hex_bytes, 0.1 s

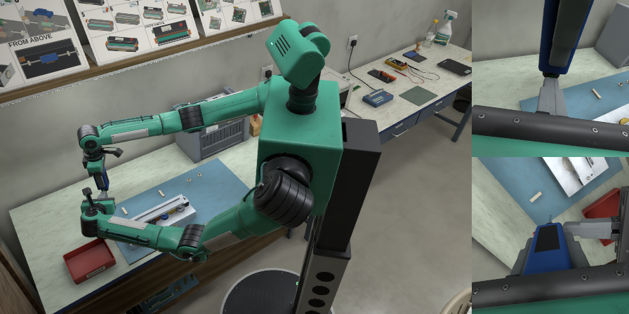R -491 1018 1010, 0 100 2, 16 2 -99, 42. L -488 1066 975, -14 33 93, 99 1 15, 0. Base. Camera 1278, 1 66 75, 100 -2 0

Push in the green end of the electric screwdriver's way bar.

8017FB801800800800B5C7E07E878180A80C7EDFFF800800800
